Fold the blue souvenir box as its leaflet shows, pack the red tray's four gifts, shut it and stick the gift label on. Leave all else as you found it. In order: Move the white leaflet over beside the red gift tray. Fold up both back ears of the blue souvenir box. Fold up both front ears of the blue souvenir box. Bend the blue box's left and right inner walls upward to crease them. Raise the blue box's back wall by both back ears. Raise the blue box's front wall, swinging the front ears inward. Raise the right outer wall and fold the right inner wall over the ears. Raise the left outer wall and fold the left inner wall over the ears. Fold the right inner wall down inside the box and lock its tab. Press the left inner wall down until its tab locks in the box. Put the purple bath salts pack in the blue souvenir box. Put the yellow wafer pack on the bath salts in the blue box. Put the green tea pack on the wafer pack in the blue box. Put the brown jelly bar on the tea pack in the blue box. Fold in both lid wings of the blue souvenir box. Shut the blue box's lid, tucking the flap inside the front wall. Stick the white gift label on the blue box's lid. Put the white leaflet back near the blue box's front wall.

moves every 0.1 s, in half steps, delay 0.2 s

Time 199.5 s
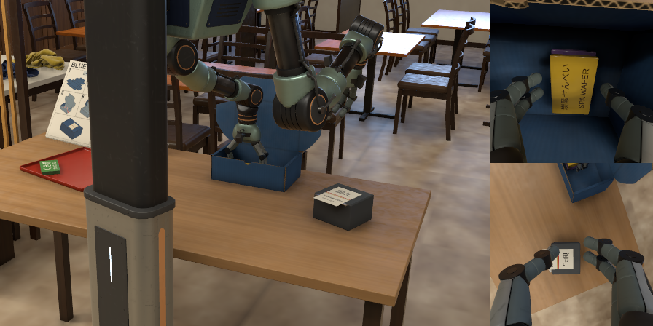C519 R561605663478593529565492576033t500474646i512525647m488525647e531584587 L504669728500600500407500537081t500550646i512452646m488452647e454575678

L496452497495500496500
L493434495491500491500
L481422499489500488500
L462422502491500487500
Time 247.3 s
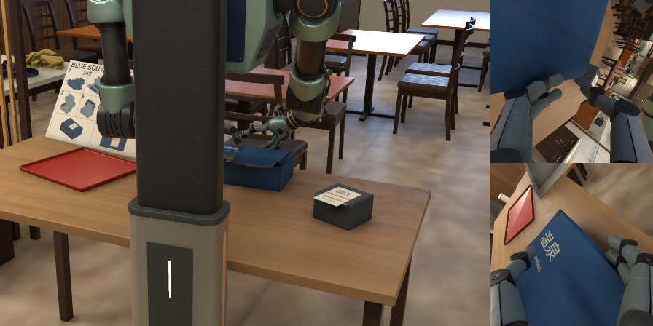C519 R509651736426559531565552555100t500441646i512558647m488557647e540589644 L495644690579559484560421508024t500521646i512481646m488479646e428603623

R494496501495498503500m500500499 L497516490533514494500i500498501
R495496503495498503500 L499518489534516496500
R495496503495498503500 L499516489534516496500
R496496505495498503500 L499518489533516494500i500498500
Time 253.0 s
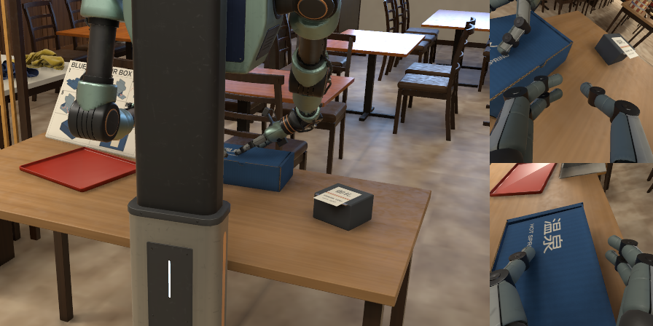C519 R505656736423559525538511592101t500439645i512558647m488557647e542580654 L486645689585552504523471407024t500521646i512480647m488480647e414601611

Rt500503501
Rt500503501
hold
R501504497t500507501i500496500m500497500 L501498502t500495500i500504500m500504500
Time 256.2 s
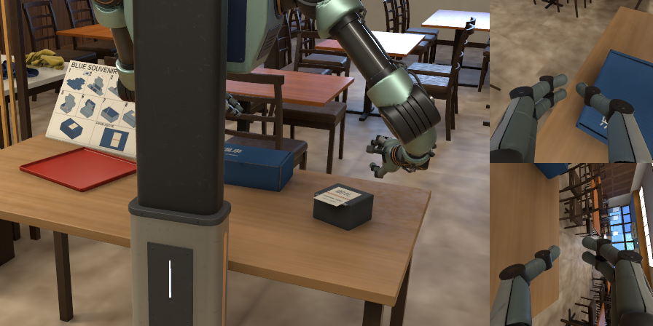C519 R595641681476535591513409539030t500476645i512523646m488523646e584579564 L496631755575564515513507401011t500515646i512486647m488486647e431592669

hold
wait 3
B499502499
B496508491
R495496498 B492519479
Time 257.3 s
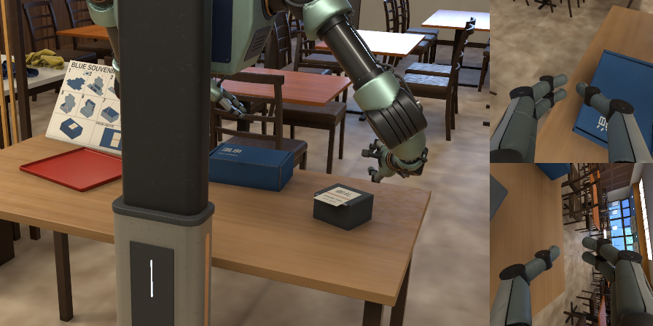C519 R589642668485535592516409537030t500476645i512523646m488523646e567579552 L498632750576565507503507400011t500515646i512486647m488486647e425593671

B476558437
B476558437
B477556438
B480549446
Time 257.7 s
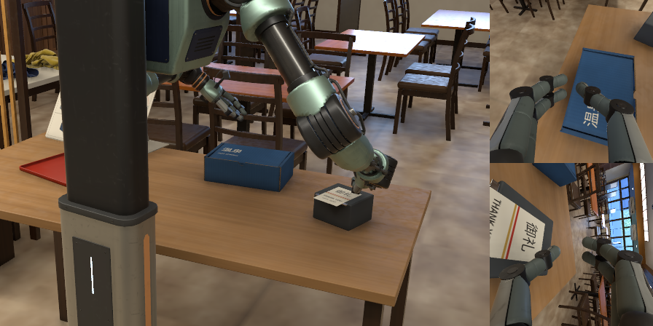C519 R571641640504535594524409533030t500476645i512523646m488523646e530580534 L499631740576564491483507402011t500515646i512486647m488486647e413592677

B483541454
B486532465
B490522476
B496510488
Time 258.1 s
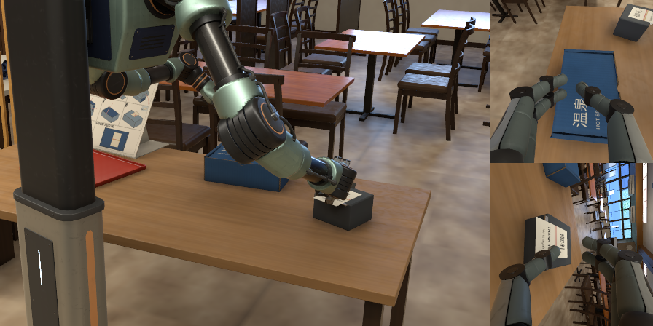C519 R558641627516535592527409530030t500476645i512523646m488523646e501580525 L498631735575564482471507405011t500515646i512486647m488486647e405592683

hold
hold
hold
hold
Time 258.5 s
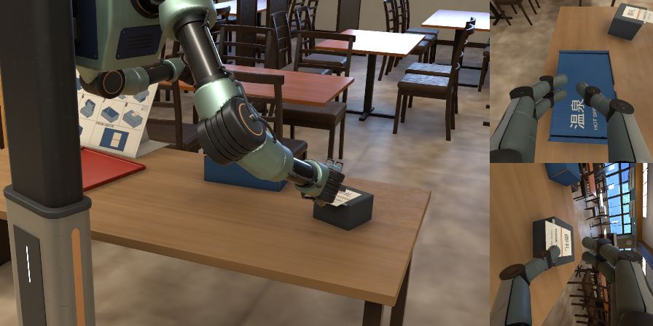C519 R557641625518535592528409529030t500476645i512523646m488523646e497580524 L499632734574564481469507405011t500515646i512486647m488486647e404592684

hold
hold
hold
hold
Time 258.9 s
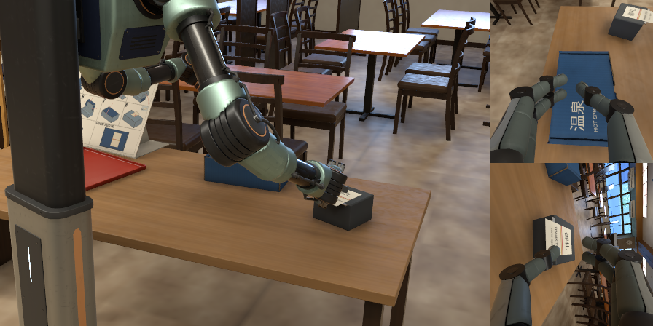C519 R556641624518535592528409529030t500476645i512523646m488523646e497579524 L499631733574564481469507405011t500515646i512486647m488486647e404592684

hold
R493530499
R488560502
R491564514
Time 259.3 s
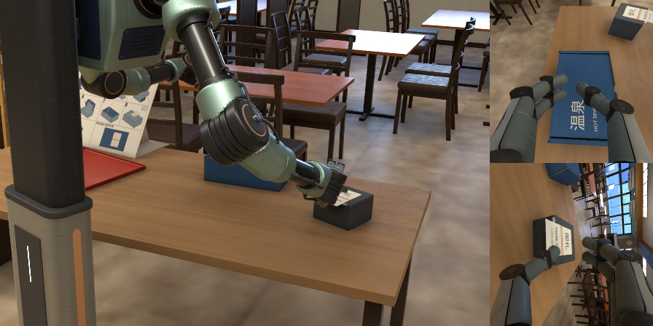C519 R556644624517535592528409529030t500476645i512523646m488523646e496581525 L499632734574564481469507405011t500515646i512486647m488486647e404592684

R500550525
R504532534
R506516537
R505504531
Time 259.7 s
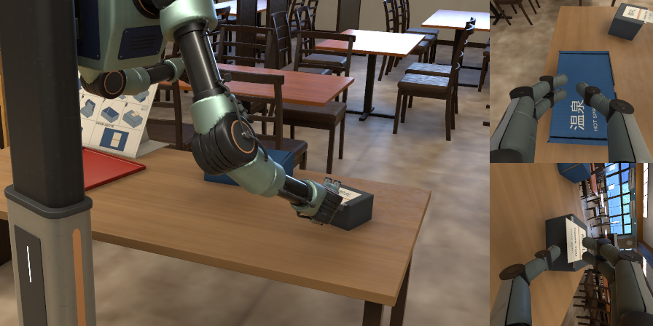C519 R556655630518535592528408529030t500476645i512523646m488523646e492590537 L499632734574564481469507405011t500515646i512486647m488486647e404592684

R504500525
hold
R499498503
hold
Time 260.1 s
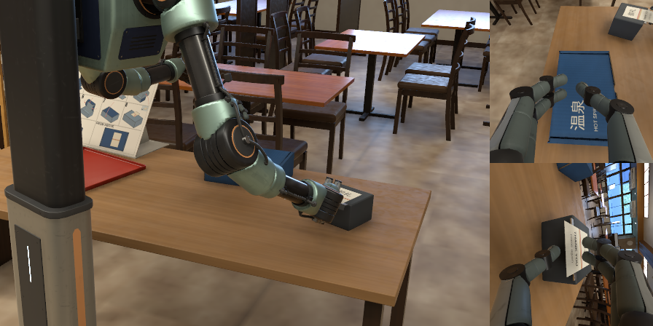C519 R558656635518535592528409529030t500476645i512523646m488523646e493593542 L499632734574564481469507405011t500515646i512486647m488486647e404592684

hold
R498496501t500503500i500497500m500496500
Rt500504500i500496500
Ri500496500m500496500
R497498499t500504500i500496500m500496500
Rt500504500i500496500m500496500
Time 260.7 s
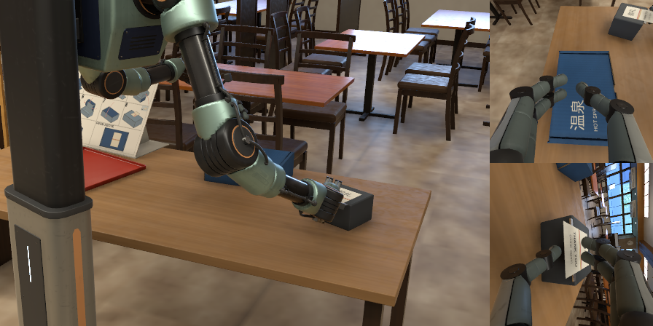C519 R558656635518535592528409529024t500479645i512520646m488520646e493593542 L499632734574564481469507405011t500515646i512486647m488486647e404592684

Rt500504500i500496500m500496500
Rt500504500i500496500m500496500
Rt500504500i500496500m500496500
Rt500504500i500496500m500496500
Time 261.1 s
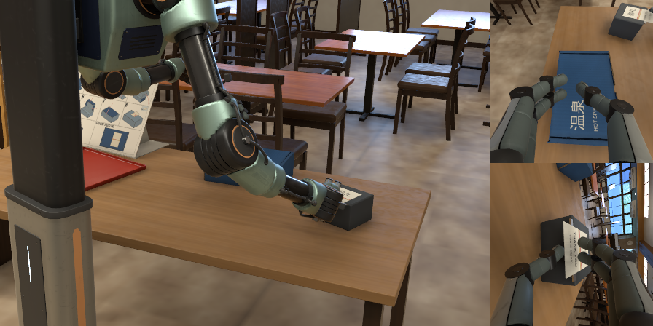C519 R558656635518535592528409529015t500483645i512516646m488515646e493593542 L499632734574564481469507405011t500515646i512486647m488486647e404592684

Rt500504500i500496500m500496500
Rt500504500i500496500m500495500
Rt500504500i500495500m500495500
Rt500504500i500495500m500495500
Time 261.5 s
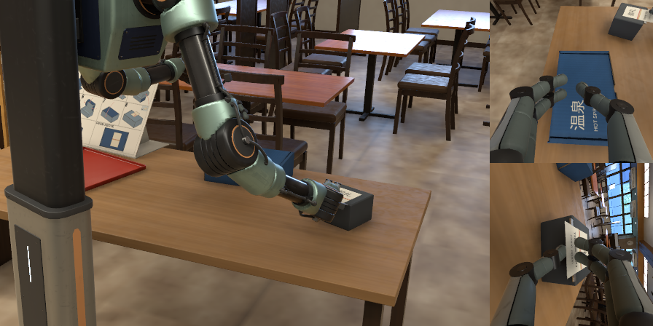C519 R558656635518535592528409529006t500488645i512511646m488511646e493593542 L499632734574564481469507405011t500515646i512486647m488486647e404592684

Rt500502500i500495500m500500499
Ri500499499m500497499
Rt500506497i500497498m500493497
Rt500510495i500494497m500490496
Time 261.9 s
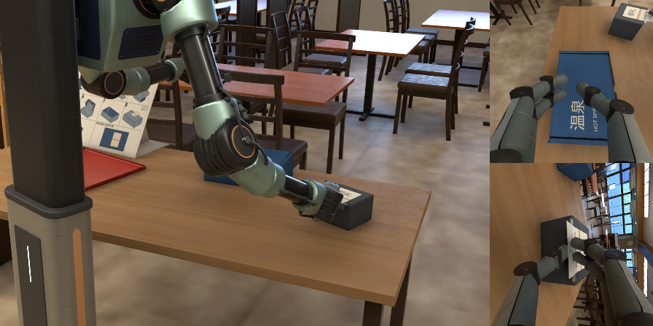C519 R557656635518535592528409529000t500491645i512506647m488509647e493593542 L499631734574564481469507405011t500515646i512486647m488486647e404592684

Rt500511494i500493496m500489495 L497498499
Ri500493497
Rt500510495
hold
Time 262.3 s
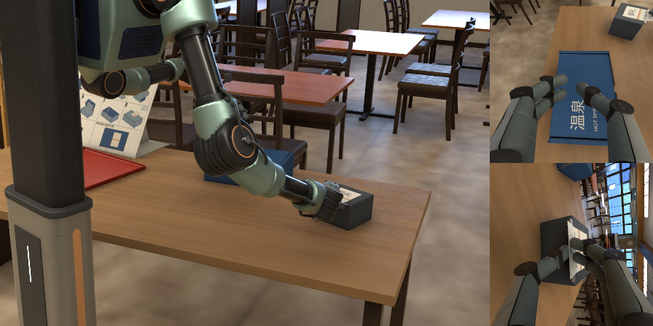C519 R558656635518535592528409529000t500492644i512505645m488508646e493593542 L499632734574564481469507405011t500515646i512486647m488486647e404592684

Rm500489496
hold
hold
hold
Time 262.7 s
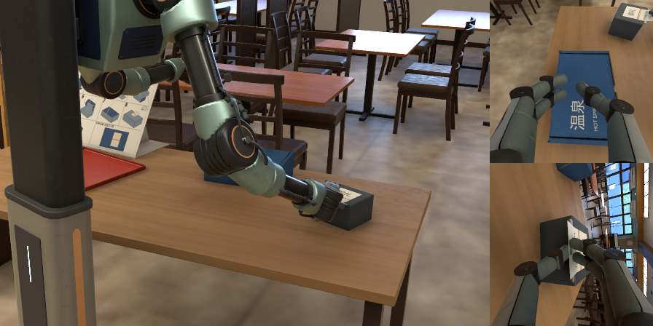C519 R558656635518535592528409529000t500493644i512505645m488508646e493593542 L499632734574564481469507405011t500515646i512486647m488486647e404592684

hold
hold
R499492498
R500482500
R500470500
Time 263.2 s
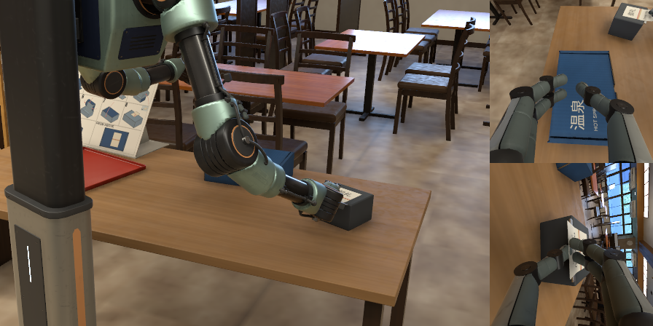C519 R558656635518535592528409529000t500492644i512505645m488507646e493593542 L499632734574564481469507405011t500515646i512486647m488486647e404592684

R501460502
R502454504
R504448507
R506440508i500492496m500492496
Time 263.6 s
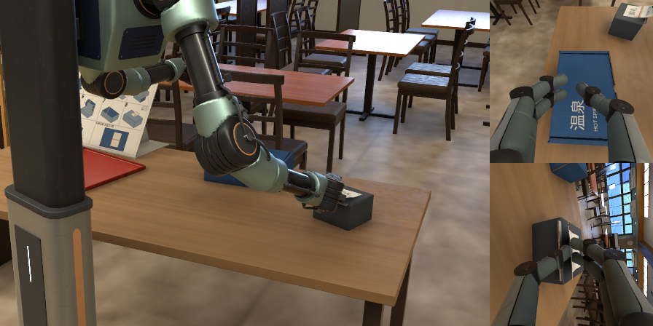C519 R558647636518535592528409530000t500493644i512505646m488506646e494590537 L499631733574564481469507405011t500515646i512486647m488486647e404592684

R506434512
R492442529500496500500
R475454547500492500500
R457466570502490499500
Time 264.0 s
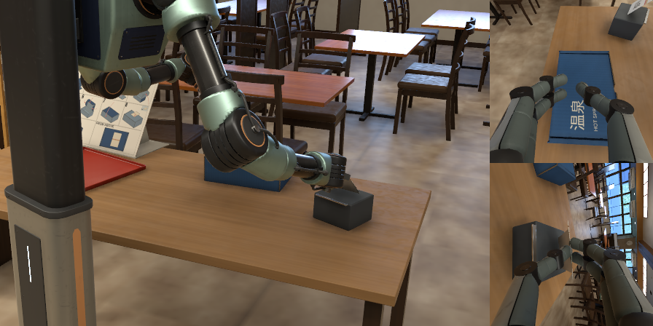C519 R559636639516536592528409530000t500493644i512505645m488506646e497586532 L499632734574564481469507405011t500515646i512486647m488486647e404592684

R446478582502486499500
R439482591500484500500
R437484592500484500500
R438488589500484500500
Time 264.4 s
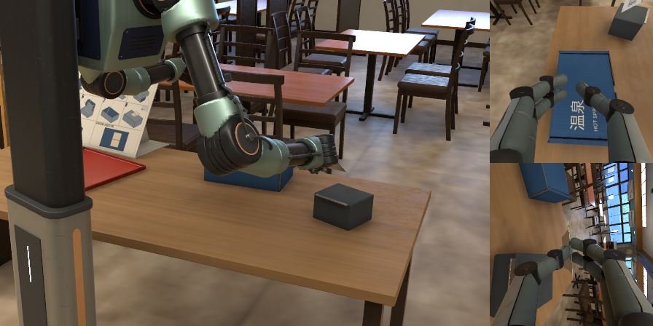C519 R549631657508535593525409532000t500493644i512505645m488506646e493593543 L499632734574564481469507405011t500515646i512486647m488486647e404592684

R437492587500484500500
R439496586500484500500
R439498591500484500500
R440500588497486499500
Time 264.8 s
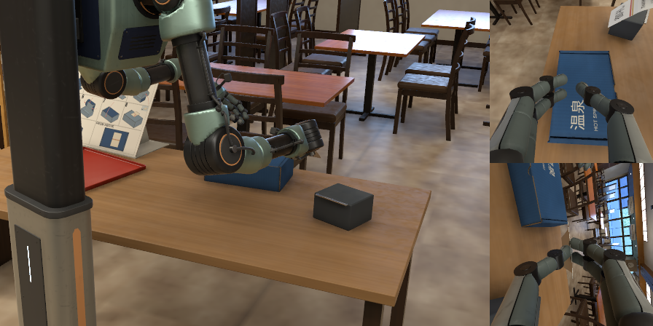C519 R535629677497534594521408534000t500493644i512505645m488506646e484601562 L499632734574564481469507405011t500515646i512486647m488486647e404593684

R438500589499484498500
R440500588500484500500
R440500588500484500500
R438502589500486500500
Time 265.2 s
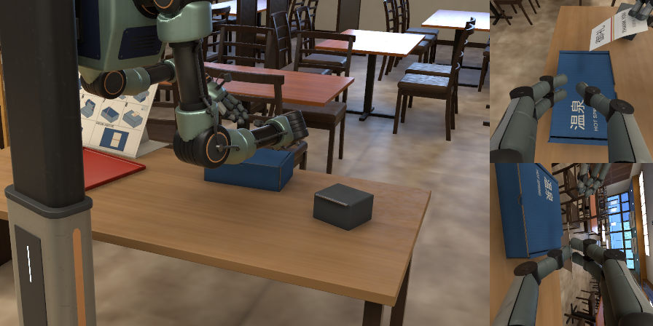C519 R522630696486535593516409537000t500493644i512505645m488506646e478602582 L499632734574564481469507405011t500515646i512486647m488486647e404593684

R442502583500486500500
R463498551
hold
R500498496
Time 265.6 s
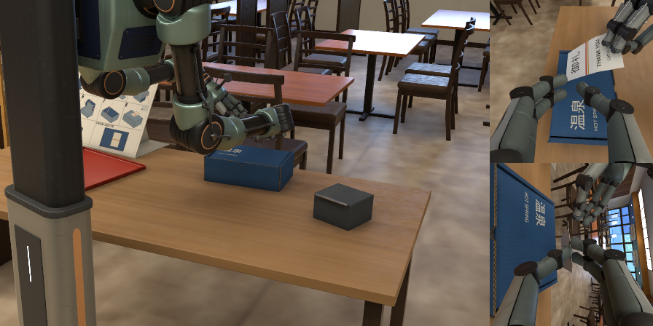C519 R511630713478535591513408538000t500493644i512505645m488506646e474599598 L499632734574564481469507405011t500515646i512486647m488486647e404593684

R502498495500498500500
hold
hold
hold
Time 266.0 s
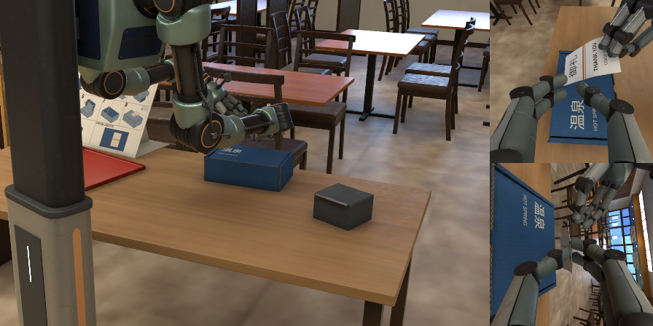C519 R511630713477535591512409538000t500493644i512505645m488506646e475599598 L499632733574564481469507405011t500515646i512486647m488486647e404593684

hold
R500498496
R502498495
hold
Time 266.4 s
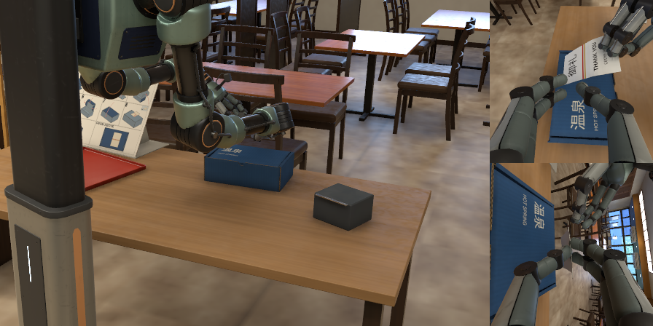C519 R511630713477535591512409539000t500493644i512505645m488506646e475599598 L499632734574564481469507405011t500515646i512486647m488486647e404593684

hold
hold
R498526501 L518516495
R498552501 L536532490500502500500
R502552499 L537534489
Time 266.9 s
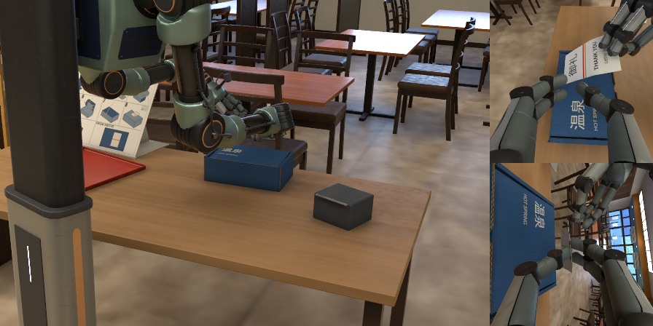C519 R511631713477535591512409538000t500493644i512505645m488506646e476599598 L499632734574564481469507405011t500515646i512486647m488486647e405592684

R502536499500502500500t500509496i500491495 L528528490
R498524496 L521524489502502499500
R495520494498500501500 L519522490507506496500
R496518493495500503500 L519522488513512495500
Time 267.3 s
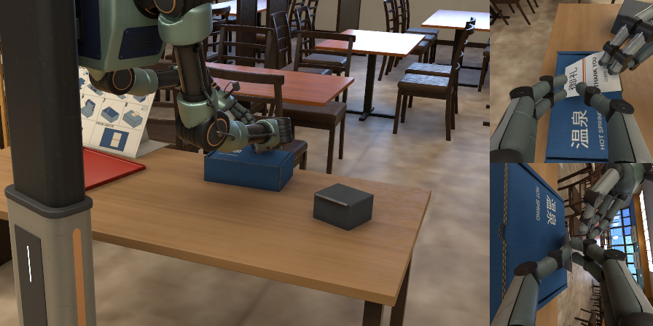C519 R512641713478535591513409539000t500493644i512505645m488506646e478599599 L507640732574564480468507406011t500515646i512486647m488486647e411589685

R495518491492500502500 L519524488520516494500
R497516490490500503500 L518522491524518494500
R498514492488500504500 L513524491524520494500
R498514492488500504500 L510522493526522493500
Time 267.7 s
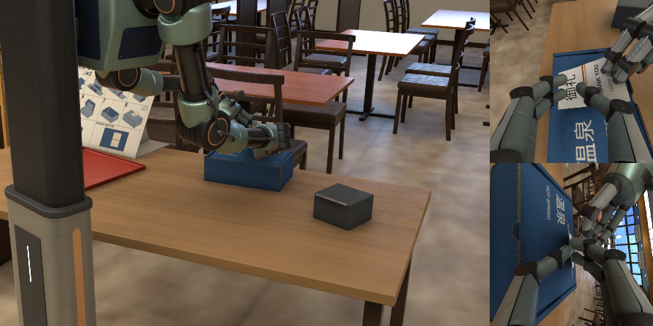C519 R511646712477539589514411542000t500493644i512505645m488506646e478599599 L511645730574564480459519411011t500515646i512486647m488486647e415587686

R496512493488500504500 L506522495524520494500
R495506496492500502500 L503518496514512497500
L498516496
L496514497
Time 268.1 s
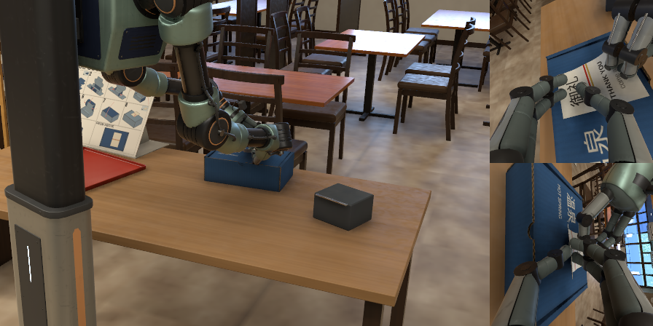C519 R511649711476545586517415550000t500493644i512505645m488506646e478598600 L514651729574564480448536422011t500515646i512486647m488486647e418584688

L496514497
hold
L495504498t500504501
L494492492t500505502
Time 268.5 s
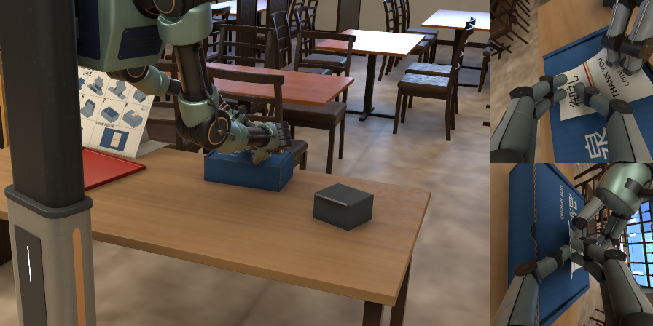C519 R510649711476546586517415550000t500492644i512505645m488505646e479598600 L514652728574563479448536423008t500512644i512486647m488486647e420582690

L491482482t500506502
L489486474t500505502
L490500476t500502501
L493512483t500501500
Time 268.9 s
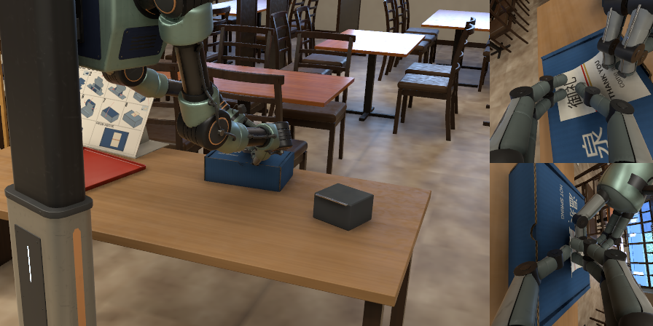C519 R511649711476546585517415550000t500492644i512505645m488505646e478598600 L513651726574564480447536423013t500516646i512486647m488486647e416587684

Rm500494497 L497518490t500501500
L498518496t500503501
L497516499
R500494500 L497514499t500506503
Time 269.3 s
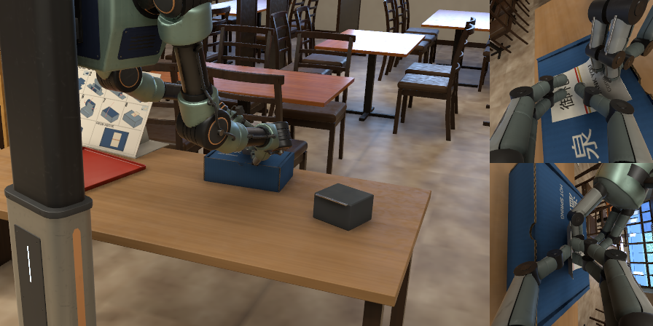C519 R510650710476546585517415551000t500492645i512506645m488504645e479598600 L512652724574564480448536423008t500512643i512486647m488486647e416588683

Ri500489495m500496498 Lt500507504
Lt500508504
Lt500509504
Rt500508496i500492496m500497499 Lt500510504
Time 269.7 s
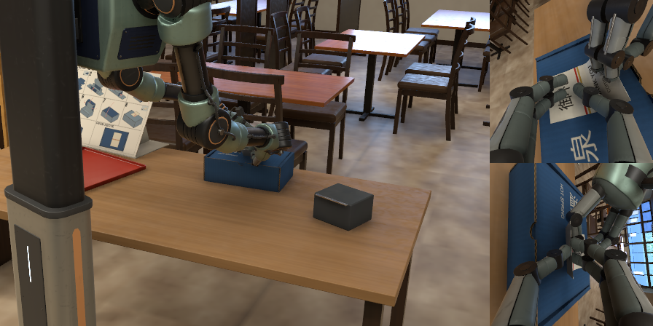C519 R510650711476546585517415551000t500491645i512506646m488504645e479598600 L512652724574563479448536423007t500511644i512486647m488486647e416587684

Rt500503499i500497499m500499500 Lt500511505
R500492500t500499500i500501500m500501500 Lt500512505
Rt500498500i500502500m500503500
Rt500498499i500504500m500504500 Lt500512504
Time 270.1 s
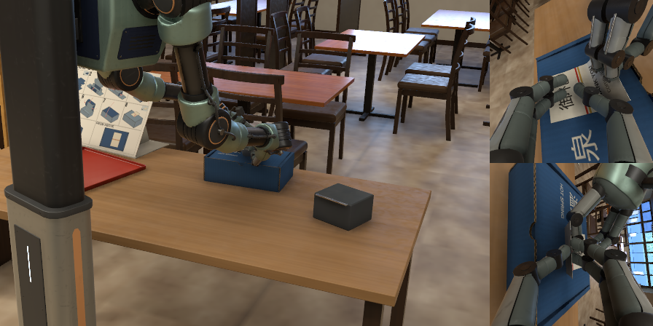C519 R511650711476546585517415550000t500489646i512506646m488504645e479598600 L512652724574563479448536423009t500512645i512486647m488486647e416587684

Rt500498499i500505500m500505500 Lt500512504
Rt500496499i500507501m500509501 Lt500513504
Rt500496499m500508501
Rt500497499m500506501 Lt500514504
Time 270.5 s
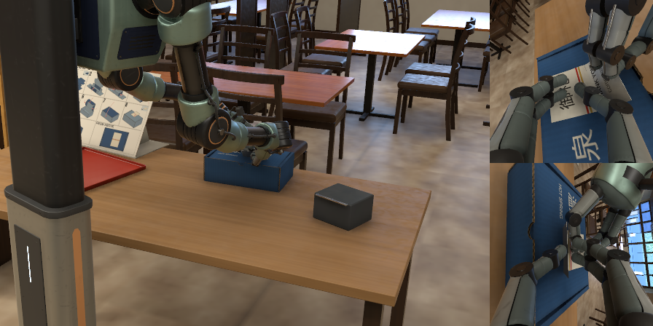C519 R511649711476546586517415550011t500483646i512512646m488511646e479598600 L512652724575563480448536423010t500513645i512486647m488486647e416587684

R499498498i500503500
Ri500502500 Lt500514504
R499496498m500501500 Lt500514504
Rt500501500
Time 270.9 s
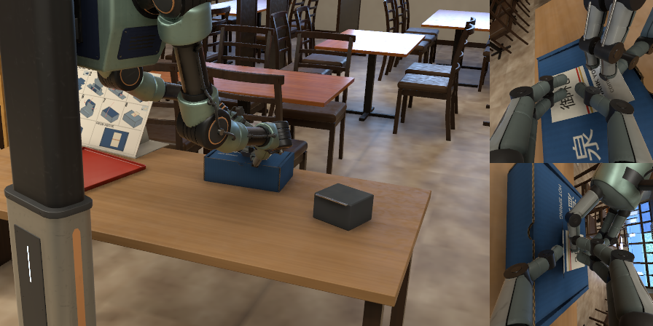C519 R510649711476546586517415550018t500480645i512515646m488515646e479598600 L512652724575563480448537423010t500514645i512486647m488486647e416587684

R501494497t500502500 Lt500515504
R500494496
R500494496t500503499
R499492494t500504499
